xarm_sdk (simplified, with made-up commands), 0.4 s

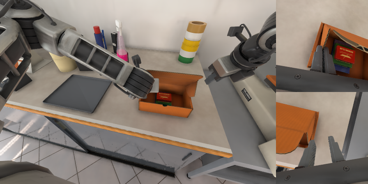R 481 -174 214, 43 6 -90, 45 -88 16, 29. L 459 79 139, 70 6 -71, 15 -99 7, 2. Base. Head 14 46. Camera 118 20 459, 68 17 -72, 25 -97 0
right.set_servo_cartesian([480.6, -173.8, 213.8, 169.8, -23.8, 31.5])
right.set_gripper_position(224)
left.set_servo_cartesian([458.7, 78.7, 138.7, 174.6, -44.6, 12.5])
left.set_gripper_position(15)
base.move(0.0, 0.0, 0.0)
head.move(14.3, 45.7)

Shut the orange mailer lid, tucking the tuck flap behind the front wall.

right.set_servo_cartesian([510.6, -155.3, 249.4, 170.6, -8.7, 57.2])
right.set_gripper_position(394)
left.set_servo_cartesian([459.1, 78.8, 138.7, 174.5, -44.9, 12.7])
left.set_gripper_position(3)
